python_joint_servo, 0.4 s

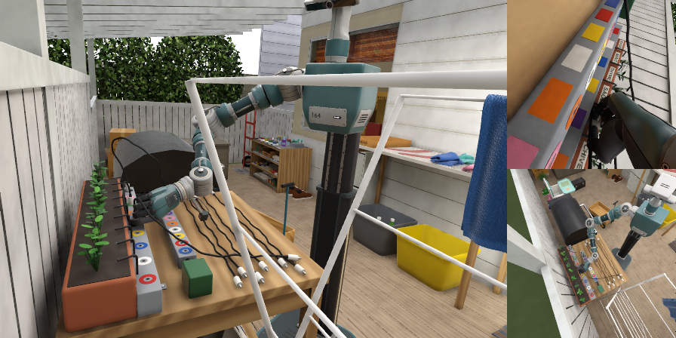R joints 48 47 -84 90 -28 -54 32, 647 -261 61, 63 -69 -36, 74 67 1, 0, tips 13 39 105, 18 60 108, 6 46 63, -10 43 56, -22 42 51. Torso joints 811. Base. Camera 1053 484 421, -76 -61 -25, -64 77 6
arm.servo_j([0.830, 0.819, -1.464, 1.566, -0.484, -0.937, 0.559])
arm.gripper.move(0.000)
arm.move_thumb(0.013, 0.039, 0.105)
arm.move_index(0.018, 0.060, 0.108)
arm.move_middle(0.006, 0.046, 0.063)
arm.move_ring(-0.010, 0.043, 0.056)
arm.move_little(-0.022, 0.042, 0.051)
torso.move(0.811)
base.move(0.000, 0.000, 0.000)

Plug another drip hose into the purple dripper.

arm.servo_j([0.752, 0.795, -1.429, 1.515, -0.646, -0.959, 0.752])
arm.move_thumb(0.022, 0.066, 0.085)
arm.move_index(0.025, 0.032, 0.086)
